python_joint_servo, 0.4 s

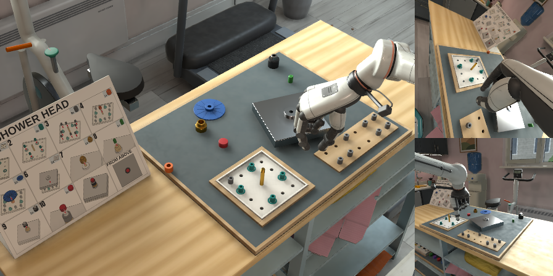R joints 13 -14 122 20 66 -93, 487 29 969, 1 0 -100, 71 70 1, 7, tips 21 46 177, 22 87 179, 9 62 105, -14 57 94, -30 56 85. Torso joints 373. Base. Camera -118 938 2008, 54 -48 -69, -67 -75 0
arm.servo_j([0.229, -0.252, 2.129, 0.350, 1.151, -1.624])
arm.gripper.move(0.007)
arm.move_thumb(0.021, 0.046, 0.177)
arm.move_index(0.022, 0.087, 0.179)
arm.move_middle(0.009, 0.062, 0.105)
arm.move_ring(-0.014, 0.057, 0.094)
arm.move_little(-0.030, 0.056, 0.085)
torso.move(0.373)
base.move(0.000, 0.000, 0.000)

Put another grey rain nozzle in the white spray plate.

arm.servo_j([0.429, -0.259, 2.200, 0.344, 1.244, -1.860])
arm.move_little(-0.030, 0.056, 0.084)
